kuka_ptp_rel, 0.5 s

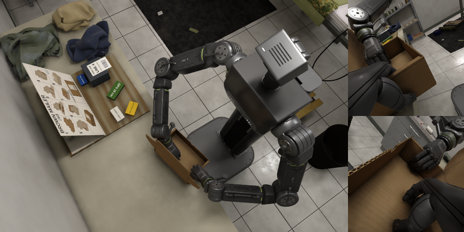R joints 42 36 -75 93 80 -53 -56, 399 -56 836, 2 -3 -100, -17 99 -3, 40, tips 13 13 104, 17 64 105, 4 67 105, -11 66 102, -24 68 91. L joints 4 35 -34 105 72 -65 -48, 332 89 840, -18 -17 -97, -22 97 -13, 5, tips 16 -30 104, 18 -46 104, 4 -47 104, -10 -47 102, -24 -47 91. Torso joints 826. Base. Camera 596 178 2189, -21 -28 -94, -85 53 3

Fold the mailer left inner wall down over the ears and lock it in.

R: PTP_REL {A1 -0.07, A2 0.12, A3 -0.04, A4 0.24, A5 -0.15, A6 0.10, A7 0.13}
R: GRIP(45.6)
R: SET_index({index_x 0.5, index_y 0.9, index_z 1.0})
R: SET_middle({middle_x -0.7, middle_y -0.8, middle_z 1.1})
L: PTP_REL {A1 0.02, A2 0.83, A3 0.42, A4 2.49, A5 -0.11, A6 -0.80, A7 2.03}
L: GRIP(0.0)
L: SET_ring({ring_x 0.0, ring_y 2.7, ring_z -0.7})
